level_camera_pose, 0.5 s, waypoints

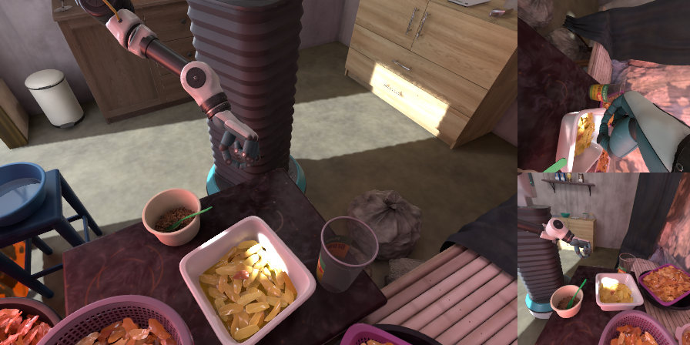R -49 495 467, -10 77 -63, 99 7 -9, 0, tips 18 41 106, 19 52 108, 6 44 68, -10 41 60, -22 41 55. Camera 701, 0 73 68, 100 1 0
R488624367490577437599507491000t500500500i500500500m500500500r500500500l500500500

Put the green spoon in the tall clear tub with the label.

R488624367490577437599507491061t497455518i500546519m497538555r500500502l501499502
